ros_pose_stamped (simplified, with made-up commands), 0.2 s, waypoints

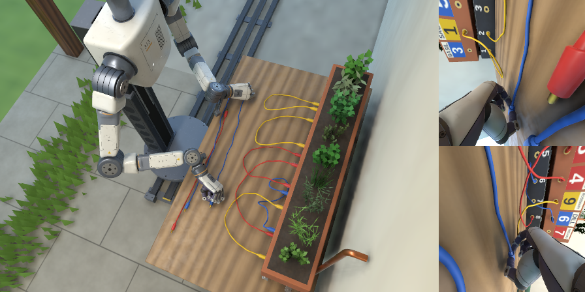R 445 -414 4, 4 -74 -67, 100 6 0, 2, tips 18 34 106, 20 58 108, 7 44 68, -10 40 60, -21 40 55. L 419 167 2, -1 74 -67, -100 -2 0, 3, tips 17 -33 106, 18 -58 108, 6 -44 68, -10 -40 61, -21 -40 55. Base. Camera 746 -736 1422, -23 37 -90, 94 32 -10
right_pose: {position: {x: 0.4450, y: -0.4142, z: 0.0035}, orientation: {x: 0.627, y: 0.664, z: -0.279, w: 0.297}}
right_gripper: {position: 0.0022}
right_thumb: {thumb_x: 0.0179, thumb_y: 0.0335, thumb_z: 0.1063}
right_index: {index_x: 0.0198, index_y: 0.0576, index_z: 0.1082}
right_middle: {middle_x: 0.0067, middle_y: 0.0439, middle_z: 0.0676}
right_ring: {ring_x: -0.0096, ring_y: 0.0399, ring_z: 0.0602}
right_little: {little_x: -0.0208, little_y: 0.0396, little_z: 0.0546}
left_pose: {position: {x: 0.4194, y: 0.1673, z: 0.0022}, orientation: {x: -0.653, y: 0.640, z: 0.287, w: 0.284}}
left_gripper: {position: 0.0026}
left_thumb: {thumb_x: 0.0170, thumb_y: -0.0335, thumb_z: 0.1062}
left_index: {index_x: 0.0182, index_y: -0.0583, index_z: 0.1077}
left_middle: {middle_x: 0.0061, middle_y: -0.0438, middle_z: 0.0680}
left_ring: {ring_x: -0.0097, ring_y: -0.0399, ring_z: 0.0605}
left_little: {little_x: -0.0210, little_y: -0.0396, little_z: 0.0546}
base: {forward: 0.0000, left: 0.0000, turn_left: 0.000}

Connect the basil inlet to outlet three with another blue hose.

right_pose: {position: {x: 0.4513, y: -0.4015, z: 0.0235}, orientation: {x: 0.627, y: 0.664, z: -0.280, w: 0.295}}
right_gripper: {position: 0.0007}
right_thumb: {thumb_x: 0.0190, thumb_y: 0.0429, thumb_z: 0.1018}
right_index: {index_x: 0.0205, index_y: 0.0472, index_z: 0.1022}
right_middle: {middle_x: 0.0067, middle_y: 0.0439, middle_z: 0.0631}
right_ring: {ring_x: -0.0096, ring_y: 0.0410, ring_z: 0.0576}
right_little: {little_x: -0.0211, little_y: 0.0407, little_z: 0.0515}
left_pose: {position: {x: 0.4289, y: 0.1706, z: 0.0172}, orientation: {x: -0.651, y: 0.641, z: 0.289, w: 0.286}}
left_gripper: {position: 0.0007}
left_thumb: {thumb_x: 0.0182, thumb_y: -0.0443, thumb_z: 0.1000}
left_index: {index_x: 0.0203, index_y: -0.0463, index_z: 0.1014}
left_middle: {middle_x: 0.0061, middle_y: -0.0438, middle_z: 0.0654}
left_ring: {ring_x: -0.0098, ring_y: -0.0406, ring_z: 0.0578}
left_little: {little_x: -0.0211, little_y: -0.0407, little_z: 0.0523}
base: {forward: 0.0000, left: 0.0001, turn_left: 0.001}
